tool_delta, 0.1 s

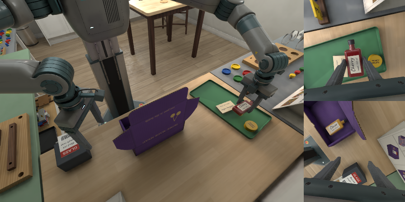R -232 467 271, 0 100 0, -17 1 -98, 95. L 443 606 484, 0 100 0, 48 0 -88, 56. Base. Camera 674, -4 75 66, 100 5 0

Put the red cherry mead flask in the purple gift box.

R498499500500500500500 L441447466500500532490 B500500500
